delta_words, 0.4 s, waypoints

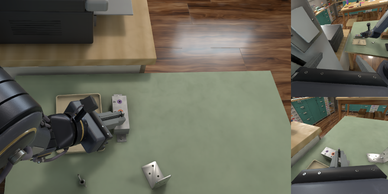R 31 698 356, 71 52 49, 58 -2 -81, 7. L -496 422 362, 72 51 47, 38 29 -88, 110. Camera 765, 12 85 51, 99 -14 0

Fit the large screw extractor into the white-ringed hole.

R down 1 tipaway 0 open 15 L right 0
